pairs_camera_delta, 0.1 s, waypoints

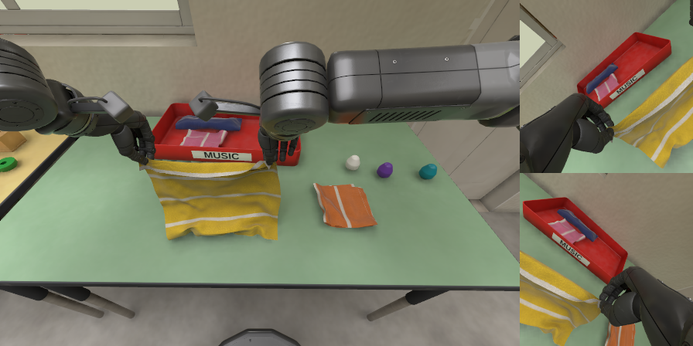R 20 -28 433, 0 68 73, 1 -73 68, 0, tips 15 44 121, 21 57 125, 4 55 124, -12 53 121, -28 56 109. L -235 -30 430, 0 69 73, -14 72 -68, 0, tips 16 -43 122, 22 -56 125, 4 -54 124, -12 -52 122, -27 -53 109. Base. Head 0 40. Camera 516, 0 -68 -73

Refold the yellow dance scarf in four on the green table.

R: position x=+0 y=-2 z=+57 rotation rx=-0.2 ry=+0.1 rz=-0.1 thumb thumb_x=+1 thumb_y=+6 thumb_z=-2 index index_x=+0 index_y=-6 index_z=-2 middle middle_x=+0 middle_y=+0 middle_z=+0 ring ring_x=+0 ring_y=+1 ring_z=+0 little little_x=+0 little_y=+0 little_z=+0 | L: position x=+0 y=-2 z=+57 rotation rx=+0.7 ry=+0.0 rz=+0.0 thumb thumb_x=+1 thumb_y=-8 thumb_z=-3 index index_x=-1 index_y=+6 index_z=-2 middle middle_x=+0 middle_y=+0 middle_z=+0 ring ring_x=+0 ring_y=+0 ring_z=+0 little little_x=+0 little_y=+0 little_z=+0 | base forward=+1 left=+0 turn_left=+0.0 | head pan=+0.7 tilt=+0.0
